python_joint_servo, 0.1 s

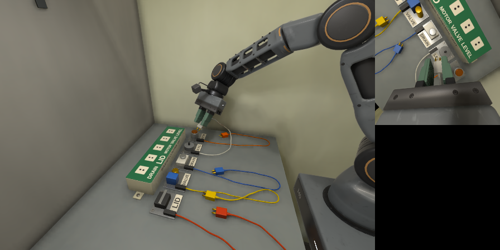R joints 30 24 98 41 60 61, 527 -145 126, 34 46 -82, 90 -42 14, 20. Torso joints 412. Base. Camera 403 412 424, 27 -83 -48, -96 -29 -4
arm.servo_j([0.520, 0.416, 1.712, 0.709, 1.055, 1.072])
arm.gripper.move(0.020)
torso.move(0.412)
base.move(0.000, 0.000, 0.000)

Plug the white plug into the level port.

arm.servo_j([0.437, 0.476, 1.526, 0.408, 1.094, 1.219])
arm.gripper.move(0.000)
